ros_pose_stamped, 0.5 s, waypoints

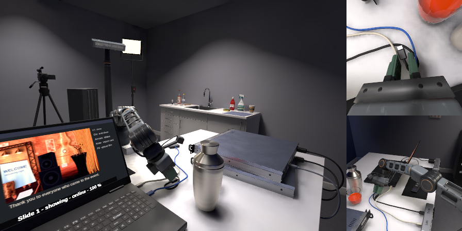R 400 -545 969, 49 26 -83, 51 -86 3, 20. Camera 382 -1117 1293, 4 98 -18, 100 -3 3
pose: {position: {x: 0.3995, y: -0.5446, z: 0.9690}, orientation: {x: -0.921, y: -0.258, z: -0.284, w: 0.062}}
gripper: {position: 0.0200}

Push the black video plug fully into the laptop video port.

pose: {position: {x: 0.3997, y: -0.5457, z: 0.9529}, orientation: {x: -0.923, y: -0.250, z: -0.287, w: 0.062}}
